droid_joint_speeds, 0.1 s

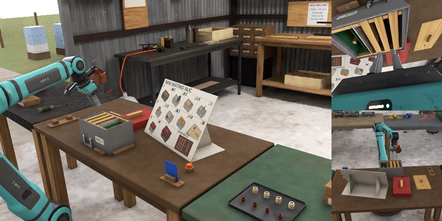R joints -14 -32 117 -7 72 18, 414 58 198, 41 -2 -91, 6 100 0, 25. Base. Camera -438 -1208 673, 68 65 -34, 67 -74 -6

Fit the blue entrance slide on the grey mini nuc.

[0.69, -0.06, 0.02, 0.30, 0.08, -0.74, 0.77, 0.000, 0.000, 0.00]
